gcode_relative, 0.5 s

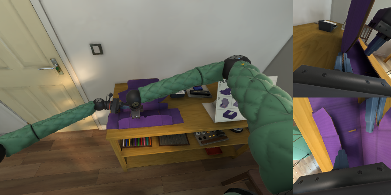R 613 0 863, 19 -1 -98, 98 -2 19, 0. L 715 50 856, -3 -98 -20, -100 2 1, 3. Camera 145 -9 1462, 73 -9 -68, -12 -99 0

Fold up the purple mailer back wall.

T1 G91 G1 X-46.4 Y-21.7 Z2.9 A-0.1 B-3.5 C0.6 S0.0
T2 G91 G1 X0.7 Y0.7 Z-0.1 A0.3 B0.2 C-0.3 S3.3
